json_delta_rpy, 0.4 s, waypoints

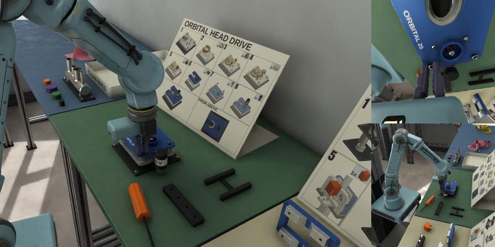R 413 177 67, 2 -1 -100, 99 12 2, 8. Base. Camera 221 -458 542, 36 77 -52, 92 -40 5

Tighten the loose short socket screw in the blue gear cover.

{"arm": {"position": {"x": -5.5, "y": -1.2, "z": 0.0}, "rotation": {"roll": 0.5, "pitch": 0.6, "yaw": -40.5}, "grip": 0.01}, "base": {"forward": 0.0, "left": -0.1, "turn_left": 0.0}}
